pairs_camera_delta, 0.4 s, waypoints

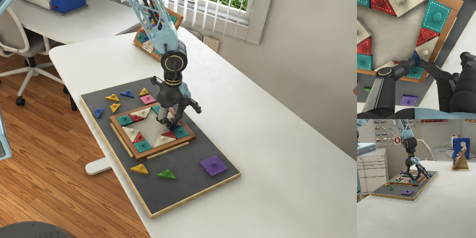R -23 7 1150, -3 72 69, 70 -48 53, 7, tips 0 -16 176, 30 111 167, 0 15 178, -30 111 167. Base. Camera 822, 8 -75 -65

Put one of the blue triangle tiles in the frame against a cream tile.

position x=+0 y=+0 z=+0 grip=-1 thumb thumb_x=+0 thumb_y=+0 thumb_z=+0 index index_x=+0 index_y=+0 index_z=+0 ring ring_x=+0 ring_y=+0 ring_z=+0 | base forward=+0 left=+0 turn_left=+0.0
